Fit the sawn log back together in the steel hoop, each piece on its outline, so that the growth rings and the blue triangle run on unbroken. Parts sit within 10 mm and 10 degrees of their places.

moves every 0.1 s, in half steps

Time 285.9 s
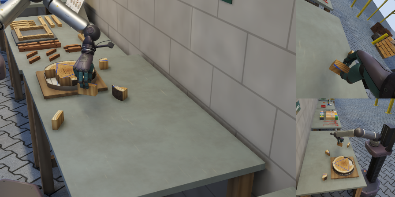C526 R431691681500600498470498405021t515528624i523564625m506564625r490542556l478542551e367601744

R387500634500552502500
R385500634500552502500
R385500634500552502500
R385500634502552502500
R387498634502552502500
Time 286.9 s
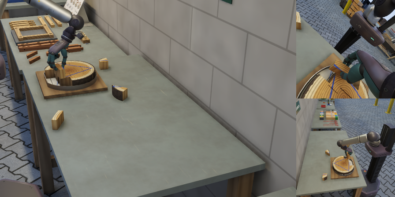C526 R388691734499600498416498446021t515528624i523564625m506564625r490543556l478542551e335598759

R409498605502542502500
R431498577502532502500
R452500554502522502500
R472498530
hold
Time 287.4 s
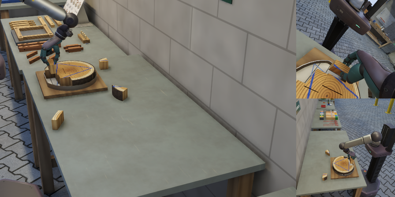C526 R376691747498600499407497462021t515528624i523564625m506564625r490543556l478542551e327596760

R494498503500502500500
R498498500
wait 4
R501500496
R503500494
hold
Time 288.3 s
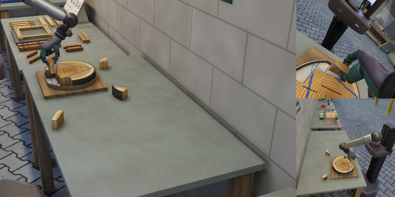C526 R376691748498600499407497463021t515528624i523564625m506564625r490543556l478542551e326596760

R501500494
hold
hold
hold
R496508499503502494500
R490518503506502489500
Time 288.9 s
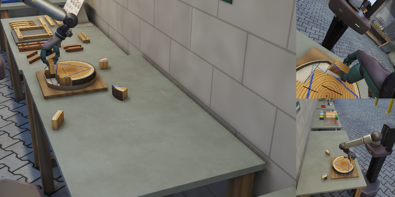C526 R376692747498600499407498463021t515528624i523564625m506564625r490543556l478542551e326596760

R484532500509502477500e455498504
R478542495515502468500e437496501
R478548495515500462500
R482550498516500460500
R488546502513500467500
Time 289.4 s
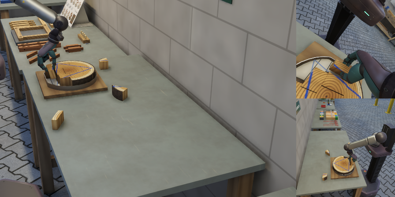C526 R374700748518598507409519464021t515528624i523564625m506564625r490543556l478542551e316595760

R493540505509500477500t501518494i499490497m500491497
R495530503t500506499i500497499m500497499
R498522502t500499500i500501500m500501500
R498512498t500497500i500503500m500503500
R498504498500500498500t500496500i500505500m500505500
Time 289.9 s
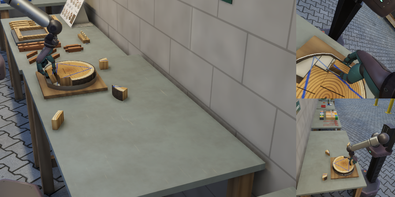C526 R373706749528595511411530465025t514526624i523566625m506566625r490543556l478542551e312597761

R499494496503500492500
R501486496506500487500m500502500
R508484501
R518488504503500492500
R521494507
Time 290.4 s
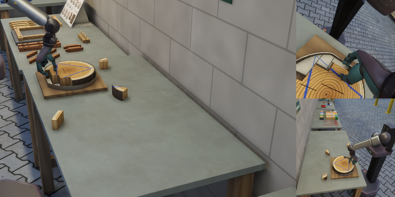C526 R374704749533593513413536466032t514523624i524570625m506570625r490543556l478542551e309595760

R520498505i500501500r500498503l500500503
R512498502m500501500r500498507l501498505
Rt501500500r500500505l501497506
Rr500500504l501498503
Rr500500502l500499502
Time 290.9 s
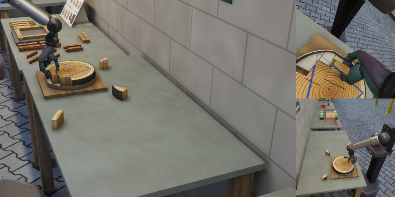C526 R377704750534593513413536466033t515523624i524571625m506571625r490541562l479539557e311595760

hold
Rr500499501l500500501
R500496498500500502500
R502482500496500514500r500500501
R505466497491500525500t500494500i500506500m500506500r500500501l501500501
R510458483485496534500t500482500i500518500m500518500r500500502
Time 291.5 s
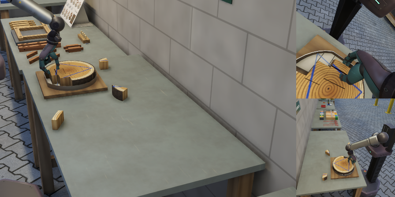C526 R377701751526596511411528465039t515520624i524574625m506574625r490540564l479539558e313595760

R517460462482490540500t500471500i500529500m500529500e570512506
R527472423480478542500t500473499m500527500l500500501e584522507
R536484386480468540500t500484499e590530506
R542494356484460528500t500494499i500505500
R544498341490456517500i500504500
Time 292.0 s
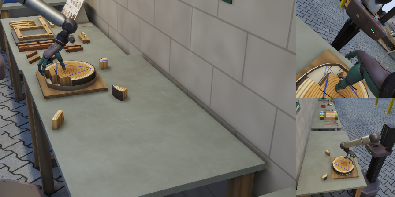C526 R382697732501600501415501447096t515490624i524602625m506604626r490540566l479539559e329599761

R543498332495454507500
R542498328498452502500
R542498328500450500500
R544498328500450500500e555498481
R544498328498450498500
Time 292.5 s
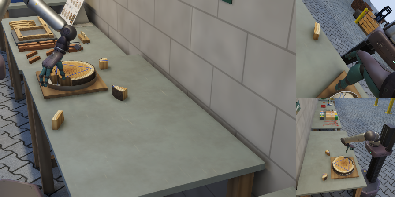C526 R391697699499600500436499423096t515490624i524602625m506604625r490540566l479539559e340598757

R544498328498452498500
R544498328498452498500
R544500326498450498500
R544504326498450498500
R541510330498452498500
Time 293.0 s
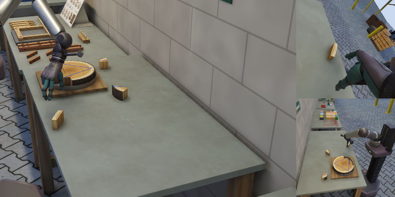C526 R399698666499600500465500406096t515490624i524602625m506604625r490540566l479539559e356596749

R538514344498456498500
R533518363498462498500
R526518397498470498500
R518516428498478498500
R512510459
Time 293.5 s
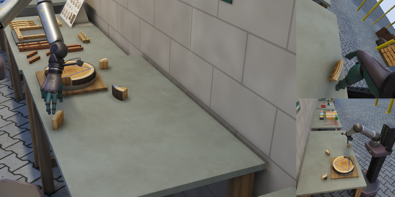C526 R405701644499600500486500401096t515490624i524602625m506604625r490540566l479539559e373594733

hold
hold
hold
hold
R498508498
R496518497
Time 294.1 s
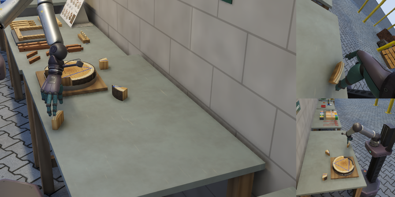C526 R406702642500600499488499401096t515490624i524602625m506604625r490540566l479539559e374595731

R496530497
R498538500t500506501i500497500m500496500
R500540500i500497500
R498538500t500505500i500498500m500495500
R498530500t500503500i500502499m500495500
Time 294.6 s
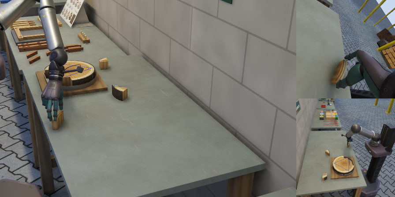C526 R406708642500600499488499401087t515496625i523596627m506601625r490540566l479539559e378599731

R498520498t500503500i501504498m500495500
R498512498t500499500i501508498m500495500
Rm500495500
Ri500506498m500495500
Rt500512502i500498501m500497500r500500499l500500499
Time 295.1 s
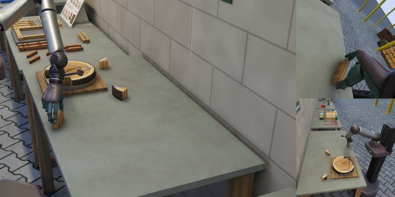C526 R406711642500600499488499401089t515494624i524603625m506594625r490540566l479539559e379601730

Rt501523502i499492502m500493500r500500497l500500497
Rt501532500i499489502m500489499l501500497
Rt500527500m500485499r500500497
Ri500491502m500483499r500500497l501501498
R498498498l501501498
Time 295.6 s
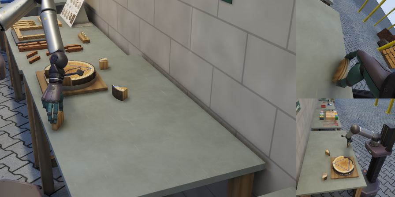C526 R406711642500600499488499401082t516500625i523598627m506596625r490540562l479539556e379601730

R498486500r500500497l500500498
R498472502r500500497l500500498
R494448515500496498500
R485428532500494500500r500501498l500501498
R474416571500490500500
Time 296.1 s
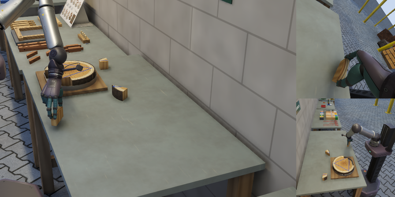C526 R405705644500600499489499401082t515500625i524598627m506596625r490540558l479540553e374596732

R461414606500486500500
R451426635500482500500r500501498l500501499
R445444648500478500500
R443466654500478500500
R442482656500478500500r499502499
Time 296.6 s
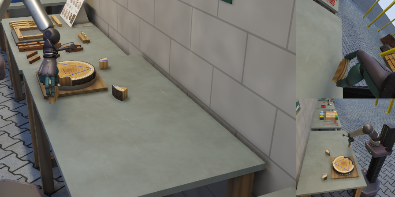C526 R398692666500600499500499400082t515500625i524598627m506596625r490542556l478542551e344587748

R442494658500478500500
R442498658502478500500
R442500656502478500500
R442500656502478500500
R444500656502476502500
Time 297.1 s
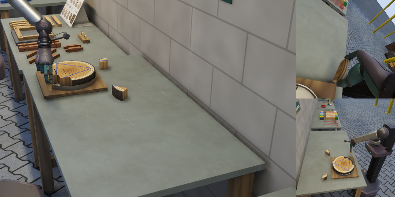C526 R386691700501600499516499401082t515500625i524598627m506596625r490543556l478542551e312587755

R444500658500476502500
R444500656500478502500
R445500654500478500500
R446500642502480500500
R453498623502482500500
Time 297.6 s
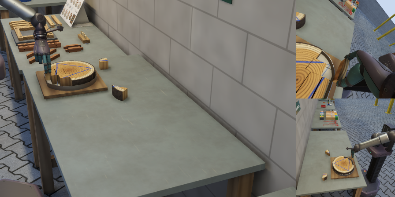C526 R375691731501600498531498405082t515500625i524598627m506596625r490543556l478542551e290590753

R465498592502486500500
R477498563
R487500535
Rt499524500
R497500506502498502500
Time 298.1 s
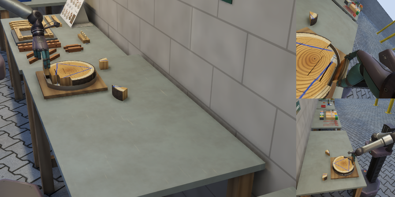C526 R370691744501600499536499407082t515500625i524598627m506596625r490543556l478542551e285591751

hold
R500498498
R500498498500500500500
R500500498
R500510502
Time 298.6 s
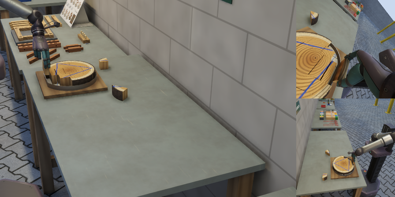C526 R370691745500600499537499407082t515500625i524598627m506596625r490543556l478542551e285591751

R499522504500498500500
R499530504
R500534502
R501528504
R505522509
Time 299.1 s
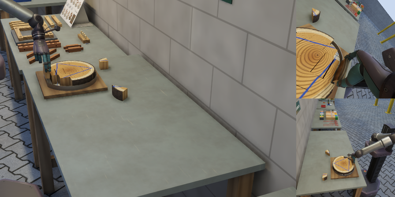C526 R370697746500600499538499407082t515500625i524598627m506596625r490543556l478542551e286594754

R507516511502500500500
R505514507504500501500
R504516501508500503500
R503520494513500506500
R504522488517500506500
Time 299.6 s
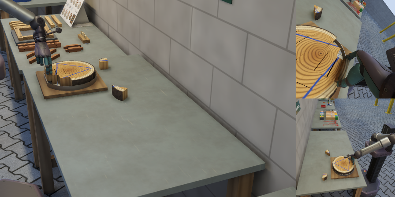C526 R371700748499600504538504407082t515500625i524598627m506596625r490543556l478542551e289595755

R504522486519500507500t501524500i499491502
R504520488515500506500
R501518490511500506500t501518501i499494502m500488500
R501512494508500503500t500506500i500498500m500496500
R501510494t500499500i500501500m500501500
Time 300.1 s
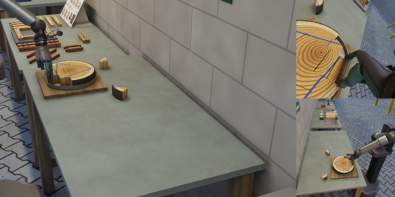C526 R372704746495599512538513408083t515498625i524597627m506596626r490543556l478542551e295592755

hold
R501502496
R501500496502500500500
R498498498504500503500i500501500
R498496502506500503500t500503501
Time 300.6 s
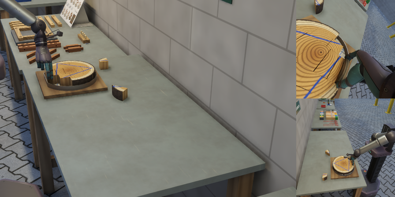C526 R372704746495599514537515408086t515496625i524599626m506597625r490543556l478542551e295591755

R495496507
R495496509t500503501
R495496509t500503500
Rt499500500m500502500r500499501l500500501
Rt500498500i500497501
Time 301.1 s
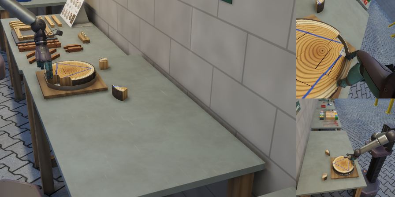C526 R371704748494599515537516409085t514499625i524599626m506598625r490543556l478542552e295590754

Rt500497500i500495501m500502500r500500501
Ri500498500
Ri500498500
Ri500496500
R500496498498500500500
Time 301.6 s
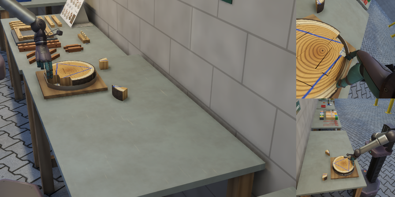C526 R371704748494599515537516409086t515497625i524596627m506599625r490543557l478542552e295590754

R500484498494500497500i500496500
R500468502489500494500t500502499i500504499m500494500r500498509l501497507
R509460511483494492500t500508499i500505499m500488500
R523462525481484491500t500508499i500505499m500488500l501498506
R549474553481466489500t500509500m500490500
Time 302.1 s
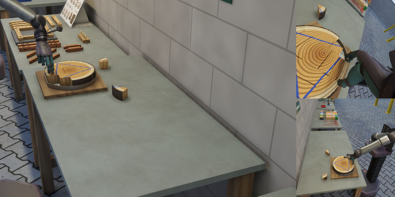C526 R373698750497600506542507409074t515504624i524600625m506588625r490541566l479539559e291592754

R574486577481448489500t500504500m500495500
R594494596487434490500t500504500m500497500
R604496607493428495500t500499500i500499500m500499500
R610498610498424498500t501506500i500495501m500496499r500500499l500500499
R612498612500424498500t500502500i500495500m500499500r500499500l501500500
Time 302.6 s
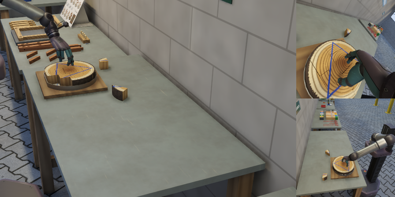C526 R392697770501600498577498436065t515510625i524598626m506582625r490541565l478539559e297598759

R614498612500424498500i500488500
R612498612502422498500r500500501l500500501
R612496612502422498500i500494500
R612496612502422498500t501510499i500500501m500496499r500500499l500501499
R614500612502422498500t500499500i500496500m500501500r501500500l501500500
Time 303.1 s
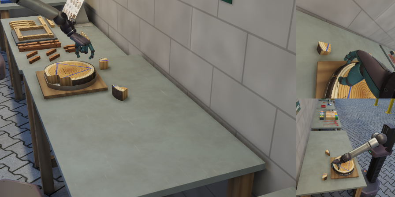C526 R414697792501600499599498483055t515514624i524588626m506581625r490540566l478539559e316598762

R612506610502424498500t500504500i500496500m500498500r500500499l501500499
R603512601502430498500t500495500i500496499m500503500r500500501l500500501
R591514587502440498500t500497500
R568514564504454501500
R548512545504468501500
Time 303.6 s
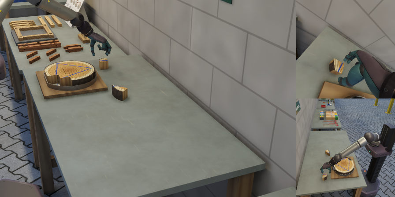C526 R432700810502600499597499525058t515511624i524584625m506584625r490540566l478539560e341601759

R527506524
R513502510502490498500
hold
hold
hold
hold
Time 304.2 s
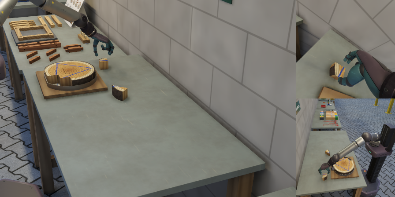C526 R435701812502600500595498531058t515510624i524584625m506584625r490540567l478539560e347603757

R500508500
R500520500
R500534500
R500544498t500505500i500495500m500495500
R500546498
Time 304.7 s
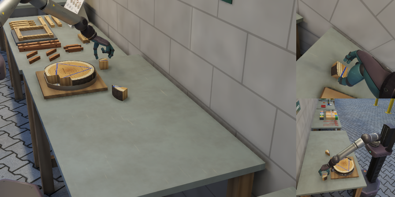C526 R435707813502600500595498531054t515512625i524581625m506582625r490540567l478539560e348606758

R500542498i500495500m500495500
R500532498t500504500i500495500m500495500
R500522498t500504500i500495500m500495500
Rt500504500i500495500m500495500
Rt500499500i500501500m500499500
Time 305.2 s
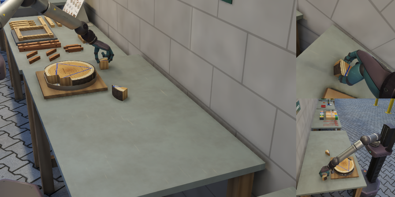C526 R435712813502600500595498531044t515516625i524575625m506575625r490540567l478539560e349611760

Rt501509498i500496499m500497499r500500498l501500499
Rt501519496i499492499m500493498r500500497l501500497
Rt502527494i499487498m500488497
R498498498r500500497l501500497
Rt502526494i499486497m500487496r500500497l501500497
Rr500500497
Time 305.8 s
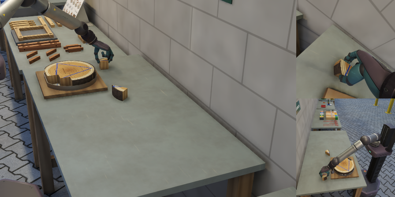C526 R435713813502600500595498531041t515518624i524575625m506575625r490540562l479539556e349611760

Rr500500497l500500498
Rr500500497l500500498
R498492498
R498478498r500501497l500501498
R500458498
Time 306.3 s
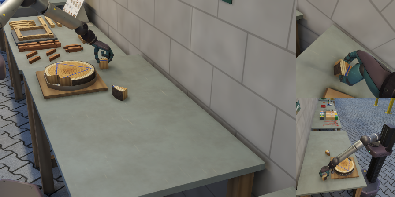C526 R435712813502600500595498531041t515518624i524574625m507574625r490540558l479540553e348610760

R501434496
R493420489500496502500
R485410476500488502500r499501499l500501499
R469418447500474502500
R447432412500454500500
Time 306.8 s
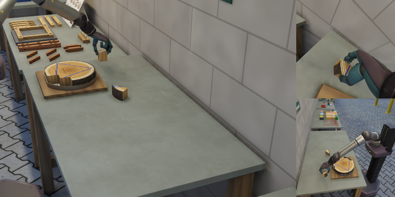C526 R433698810501600500593499536041t515518624i524574625m507574625r490541556l478541551e348597754

R431454388500440500500r500502499
R420472380502432500500
R417484382502430500500
R419490386502432500500
R422492390502434500500
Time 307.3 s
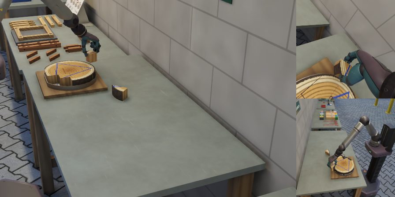C526 R419693788501600501570499571041t515518624i524574625m507574625r490543556l478541551e361575723

R424492393502434500500
R426492393502434500500
R426494389502434500500
R422494380502430500500e556542282
R415494369502426500500e541562272
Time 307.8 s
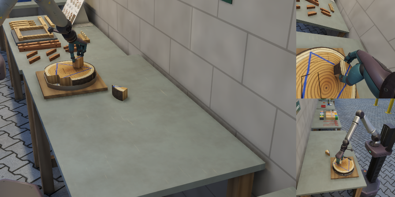C526 R404693766501600500533499595041t515518624i524574625m507574625r490543556l478541551e376575684

R410494362502420500500e522578269
R408494358504418503500t503526494e500590276
R414494365504422503500e482588304
R422494378502430502500e470576338
R436496404502444502500e469560385
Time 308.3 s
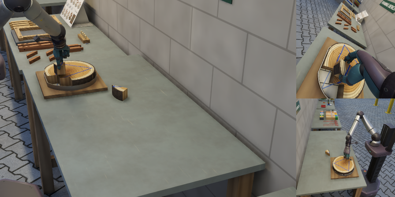C526 R387692740500600502481499598041t516518624i524574625m507574625r490543556l478541551e376589644

R455498431500460502500e476542422
R471498458500476502500e484526455
R485500478e493514477
Re497506490
hold
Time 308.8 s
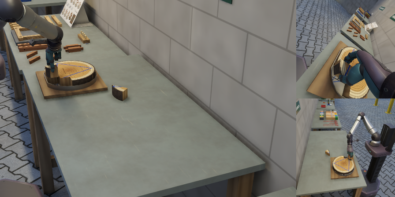C526 R381692731500600502464498593041t516518624i524574625m507574625r490543556l478541551e373595634

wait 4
R498498502
hold
hold
hold
R497510504500498500500
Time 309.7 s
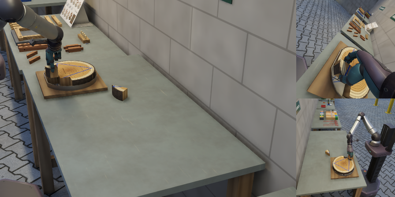C526 R381692731499600501464498593041t516518624i524574625m507574625r490543556l478541551e373595634

R495522507
R495532507
R497534508
R501528508
R502522512
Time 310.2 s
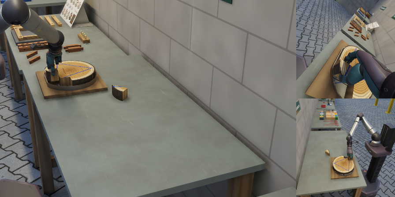C526 R381698733499600501463498593041t516518624i524574625m507574625r490543556l478541551e377598636

R505516511504500501500
R505512507508500501500
R504516499518500504500
R506520489525500509500
R506524483533500513500
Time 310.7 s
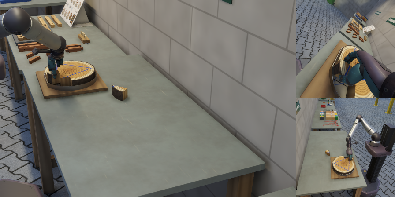C526 R382701734496599511463488592041t516518624i524574625m507574625r490543556l478541551e378606632

R507524481536500515500
R504522482533500513500
R502520486525500509500t502520496i499490498m499491498
R501514492t501507499i500497499m500497499
R501510496t500499500i500501500m500501500
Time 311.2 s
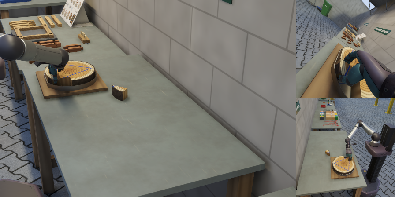C526 R383705731489595528464470588042t516517624i524575625m507575625r490543556l478541551e373628619

Rt500497500i500503500m500503500
Rt500496500i500504500m500504500
R498494500
R498490502
R495488509
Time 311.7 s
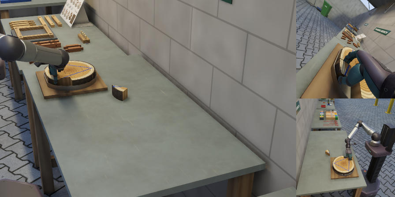C526 R383705731489595529464469588051t516513624i524579625m507579625r490543556l478541551e373628619

R492490515
R490494517
R492496515r500499501l500499501
R492498511r500499502l501498503
Rr500498506l500498505
